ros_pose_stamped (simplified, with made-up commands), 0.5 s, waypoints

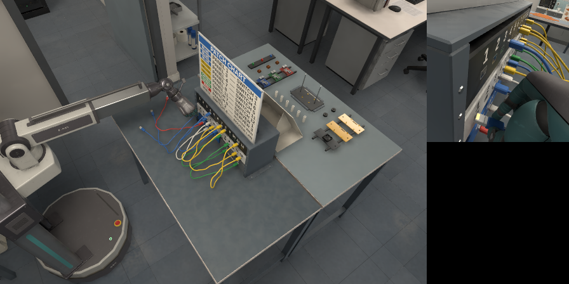R 812 -361 130, 42 -13 -90, -23 -97 3, 0, tips 12 39 121, 16 62 122, 7 33 70, -8 28 64, -17 31 56. Base. Camera 29 -1194 1400, 44 40 -80, 67 -74 0
pose: {position: {x: 0.8118, y: -0.3611, z: 0.1299}, orientation: {x: 0.968, y: -0.110, z: 0.220, w: 0.042}}
gripper: {position: 0.0000}
thumb: {thumb_x: 0.0121, thumb_y: 0.0385, thumb_z: 0.1208}
index: {index_x: 0.0158, index_y: 0.0617, index_z: 0.1221}
middle: {middle_x: 0.0068, middle_y: 0.0328, middle_z: 0.0700}
ring: {ring_x: -0.0080, ring_y: 0.0284, ring_z: 0.0637}
little: {little_x: -0.0171, little_y: 0.0308, little_z: 0.0560}
base: {forward: 0.0000, left: 0.0000, turn_left: 0.000}

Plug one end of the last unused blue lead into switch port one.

pose: {position: {x: 0.8025, y: -0.3585, z: 0.1301}, orientation: {x: 0.968, y: -0.110, z: 0.220, w: 0.042}}
thumb: {thumb_x: 0.0161, thumb_y: 0.0460, thumb_z: 0.1181}
index: {index_x: 0.0169, index_y: 0.0552, index_z: 0.1211}
middle: {middle_x: 0.0068, middle_y: 0.0328, middle_z: 0.0697}
ring: {ring_x: -0.0083, ring_y: 0.0286, ring_z: 0.0624}
little: {little_x: -0.0168, little_y: 0.0309, little_z: 0.0565}
base: {forward: 0.0000, left: 0.0001, turn_left: 0.000}
